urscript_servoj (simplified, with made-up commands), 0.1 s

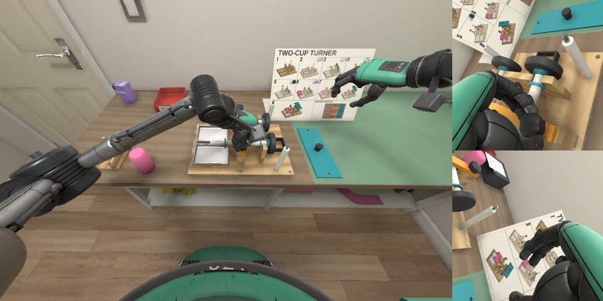R joints 80 91 -69 112 99 -40 -32, 521 -353 243, 41 -6 -91, 68 69 25, 41, tips 15 19 124, 24 75 126, 6 75 126, -10 40 66, -22 39 60. L joints 62 27 -62 118 47 -82 32, 421 -51 149, 0 0 -100, -71 70 0, 24, tips 15 -26 124, 24 -65 125, 6 -66 125, -10 -43 56, -22 -41 51. Torso joints 267. Base. Head 0 46. Camera 123 0 495, 62 0 -78, 0 -100 0
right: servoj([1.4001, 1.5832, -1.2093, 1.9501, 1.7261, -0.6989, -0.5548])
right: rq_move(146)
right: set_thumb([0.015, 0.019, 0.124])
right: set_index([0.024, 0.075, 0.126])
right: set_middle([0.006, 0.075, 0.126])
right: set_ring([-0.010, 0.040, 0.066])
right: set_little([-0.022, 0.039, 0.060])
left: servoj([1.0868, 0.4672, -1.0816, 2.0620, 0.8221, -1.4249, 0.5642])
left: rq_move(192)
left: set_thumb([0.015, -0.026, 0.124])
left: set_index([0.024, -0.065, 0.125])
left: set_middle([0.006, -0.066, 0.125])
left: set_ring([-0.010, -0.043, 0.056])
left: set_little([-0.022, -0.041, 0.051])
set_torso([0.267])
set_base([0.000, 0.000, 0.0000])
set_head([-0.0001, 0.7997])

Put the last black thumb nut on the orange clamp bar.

right: set_index([0.024, 0.074, 0.125])
right: set_little([-0.021, 0.039, 0.060])
left: servoj([1.0735, 0.4679, -1.0871, 2.0682, 0.7905, -1.4250, 0.6021])
left: rq_move(231)
left: set_thumb([0.016, -0.039, 0.121])
left: set_index([0.023, -0.059, 0.124])
left: set_middle([0.006, -0.059, 0.123])
left: set_little([-0.021, -0.041, 0.052])
set_base([0.000, 0.000, -0.0001])
